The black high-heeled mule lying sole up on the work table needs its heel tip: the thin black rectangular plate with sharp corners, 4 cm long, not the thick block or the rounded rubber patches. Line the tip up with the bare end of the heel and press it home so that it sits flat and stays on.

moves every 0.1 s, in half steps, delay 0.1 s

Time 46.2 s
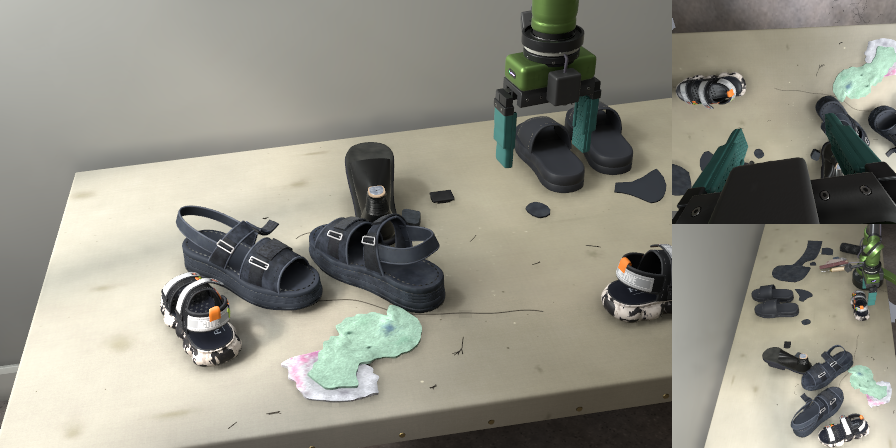C534 R562634472499600500404499472094e640577477

hold
R497506513499508502500
R492516532496522505500
R484524551495540509500
R481532564494558513500
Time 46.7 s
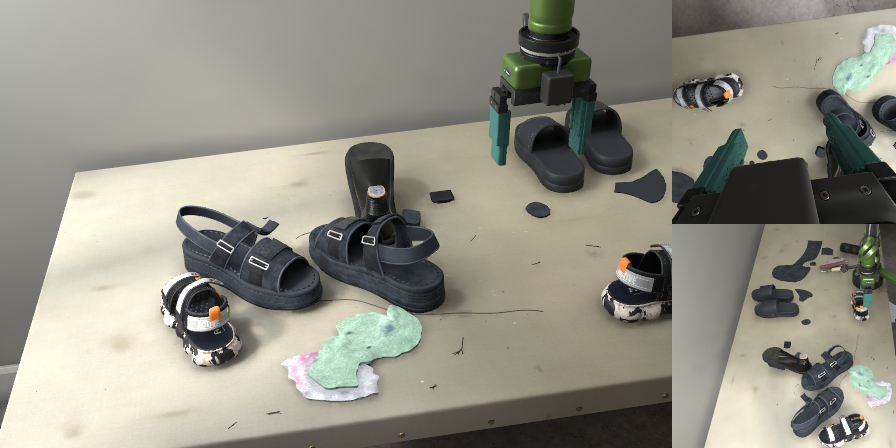C534 R560636477497600499401497483094e640577478

R480534569492568516500
R479532566489570517500
R480530562490572515500
R481530557492574516500
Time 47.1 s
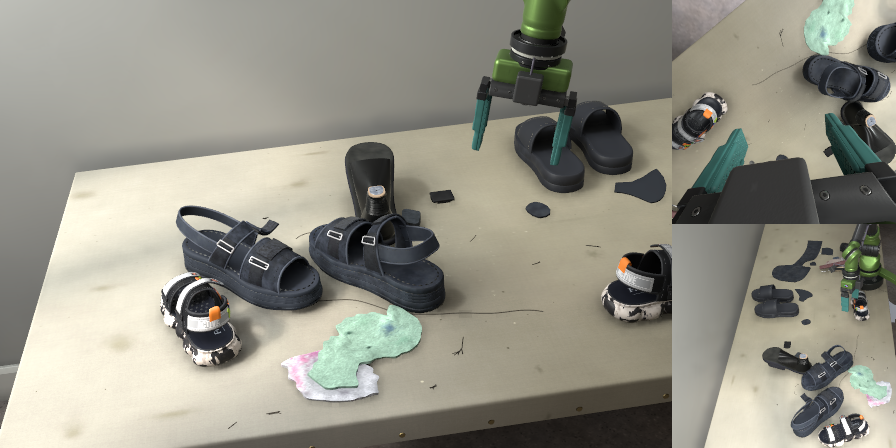C534 R556643491484599497407486534094e641576481

R483528556492572516500
R483528556492572516500
R484528554490574518500
R485528553490574518500
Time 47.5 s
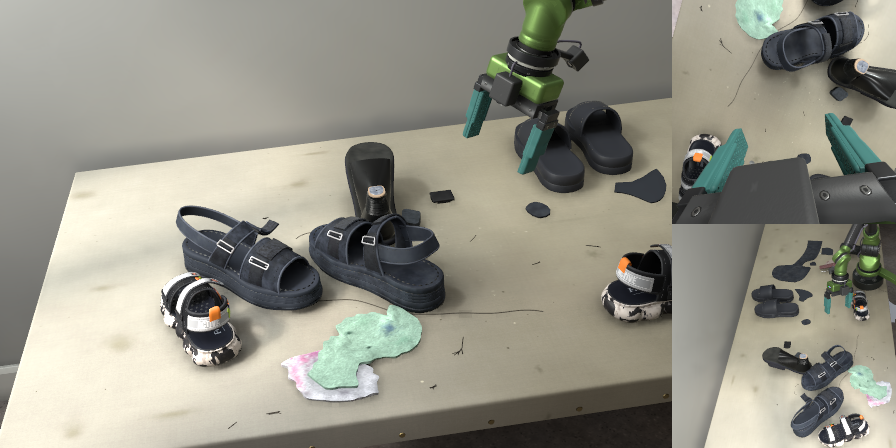C534 R552650503472596503442481579094e641576482

R486528555490574515500
R486530555490574515500
R486530558492572516500
R486532558490572518500
